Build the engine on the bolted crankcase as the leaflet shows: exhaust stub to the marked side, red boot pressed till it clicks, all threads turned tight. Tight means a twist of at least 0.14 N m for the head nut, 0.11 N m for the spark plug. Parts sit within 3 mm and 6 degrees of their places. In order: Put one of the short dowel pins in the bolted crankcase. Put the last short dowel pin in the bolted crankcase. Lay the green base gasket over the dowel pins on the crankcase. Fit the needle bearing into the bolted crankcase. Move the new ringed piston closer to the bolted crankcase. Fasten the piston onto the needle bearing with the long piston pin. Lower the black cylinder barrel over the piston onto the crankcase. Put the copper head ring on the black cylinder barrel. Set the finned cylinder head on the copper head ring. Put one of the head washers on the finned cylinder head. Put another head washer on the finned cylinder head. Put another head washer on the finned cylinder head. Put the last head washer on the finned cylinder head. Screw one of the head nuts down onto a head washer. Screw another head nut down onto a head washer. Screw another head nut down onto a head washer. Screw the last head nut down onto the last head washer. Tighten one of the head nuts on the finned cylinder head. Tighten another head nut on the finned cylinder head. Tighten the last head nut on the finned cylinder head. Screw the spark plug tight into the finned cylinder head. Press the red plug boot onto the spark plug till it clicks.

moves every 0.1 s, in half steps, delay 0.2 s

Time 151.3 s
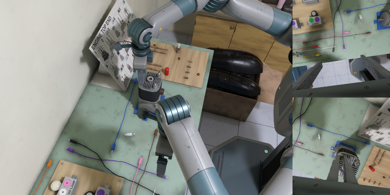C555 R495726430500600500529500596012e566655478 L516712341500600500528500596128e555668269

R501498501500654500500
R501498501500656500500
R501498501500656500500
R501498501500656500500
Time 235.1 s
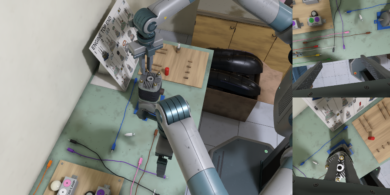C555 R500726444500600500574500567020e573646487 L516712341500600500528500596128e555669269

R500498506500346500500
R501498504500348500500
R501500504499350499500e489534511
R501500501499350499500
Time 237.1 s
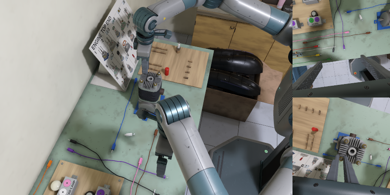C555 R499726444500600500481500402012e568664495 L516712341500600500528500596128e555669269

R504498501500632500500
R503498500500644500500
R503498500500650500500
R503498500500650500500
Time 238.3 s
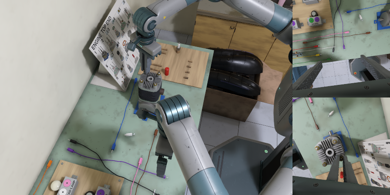C555 R499726444501600500437500578012e570654492 L516712341500600500528500596128e555669269

R501498501501656501500
R501498501500658500500
R501498501500658500500e506470472
R501498501500658500500
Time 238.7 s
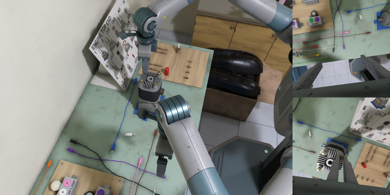C555 R499726444500600500532500595012e572648489 L516712341500600500528500596128e555669269

R501498501501658501500
R501498501501658501500
R501498501500658500500
R501498501500656500500
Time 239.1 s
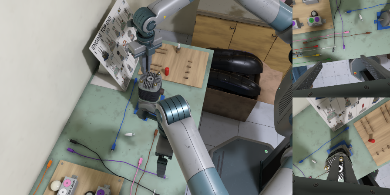C555 R499726444500600500594500534012e573642484 L516712341500600500528500596128e555669269

R501498501500656500500
R503498503500626500500
R503498503500578500500
hold
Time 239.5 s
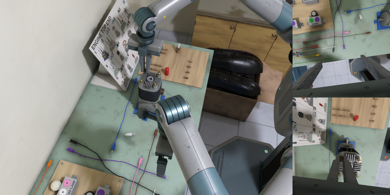C555 R499726444500600500587500451012e575637479 L516712341500600500528500596128e555669269

hold
hold
hold
R503498500500468500510e490520510
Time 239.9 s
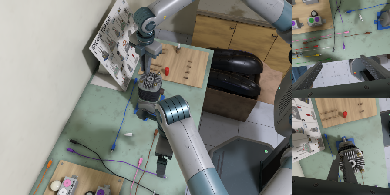C555 R499726444500600500579500438012e575636478 L516712341500600500528500596128e555668269

R503498500500432500508
R504498501500390500500
R503498503501366501500
R503498503501352501500
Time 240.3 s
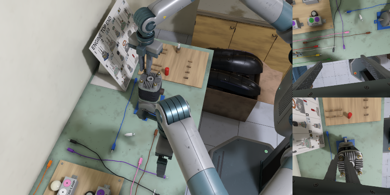C555 R499726444500600500594500465020e574639481 L516712341500600500528500596128e555668269

R504498501500346500500
R503498500500344500500
R501498501500342500500
R503498503500342500500
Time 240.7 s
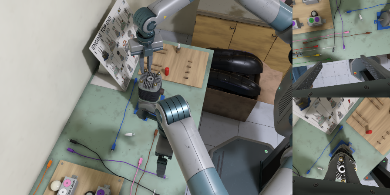C555 R499726444500600500588500548020e573645487 L516712341500600500528500596128e555669269

R503498503500342500500
R504500501500342500500
R503498500500344500500
R503498500500346500500e492532509
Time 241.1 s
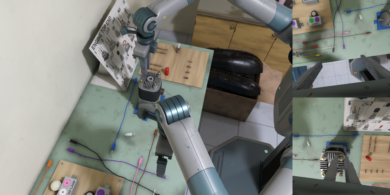C555 R499726444500600500528500596020e571650490 L516712341500600500528500596128e555669269

R503498500499348501500
R504498501500348500500
R503498503500350500500
R503500503500350500500
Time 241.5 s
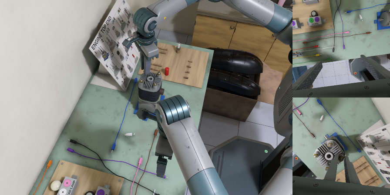C555 R499726444500600500435500576020e570656493 L516712341500600500528500596128e555669269

R501498501500350500500e492526503
R504500501500352500500e493514499
R503498500500356500500
R503498500500358500500
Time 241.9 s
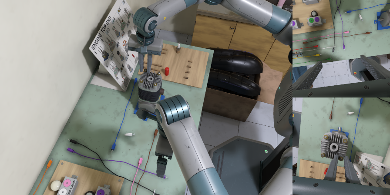C555 R499726444500600500400500501020e569659494 L516712341500600500528500596128e555668269

R503498500500356500500
R504498501500354500500e493520499
R503498503500352500500
R504498501500364500500
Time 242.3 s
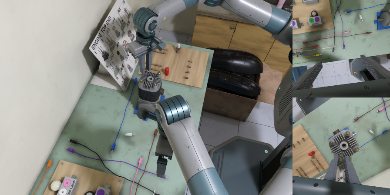C555 R499726444500600500424500435020e569661495 L516712341500600500528500596128e555668269

R504498501500406500500
R504500501500462500480
R501498501500522500500
R501498501500570500500
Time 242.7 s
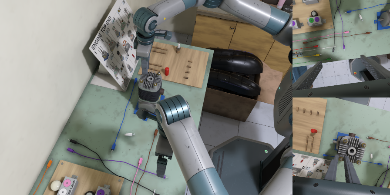C555 R499726444500600500484500401013e568664495 L516712341500600500528500596128e555669269

R501498501500608500500
R501498501500632500500e501484490
R501498501500644500500
R501498501500650500500
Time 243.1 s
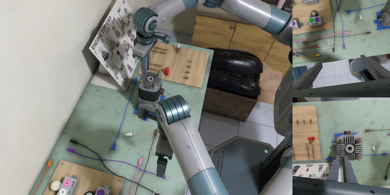C555 R499726444500600500446500416012e568663495 L516712341500600500528500596128e555669269

R501498501500650500500
R501498501500650500500e503476486
R503498503501650501500
R503498503501650501500
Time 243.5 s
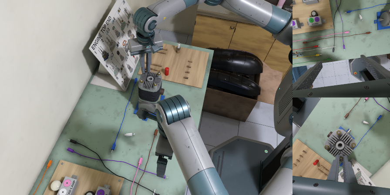C555 R499726444500600500401500484012e569660494 L516712341500600500528500596128e555669269

R503498503500650500500
R503498503500650500500
R504498501500652500500
R504498501500654500500e504472479
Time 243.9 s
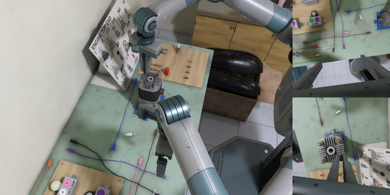C555 R499726444500600500430500572012e570655492 L516712341500600500528500596128e555669269

R503498500500656500500
R503498500500658500500
R503498500500658500500
R503498500500658500500
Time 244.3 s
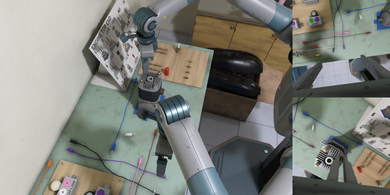C555 R499726444500600500511500599012e572649490 L516712341500600500528500596128e555669269

R504498501501658499500e504470467
R503498500501658499500
R503498500500656500500
R503498500500656500500
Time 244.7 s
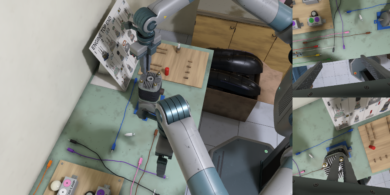C555 R499726444500600500585500553012e573644486 L516712341500600500528500596128e555668269

R503498500500656500500
R503498500500656500500
R503498500500622500500e504480462
R503498500500574500500
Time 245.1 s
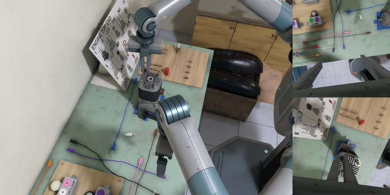C555 R499727445500600500594500467012e574639481 L516712341500600500528500596128e555668269

hold
hold
hold
hold
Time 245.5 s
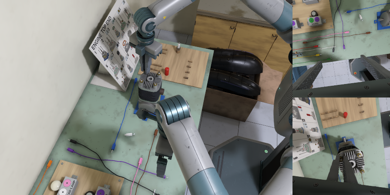C555 R499727444500600500579500439012e575636478 L516712341500600500528500596128e555669269

R503498500500466500510
R503498500500430500508e486536531
R501498501500390500500
R501498504500366500500
R501498504500352500500
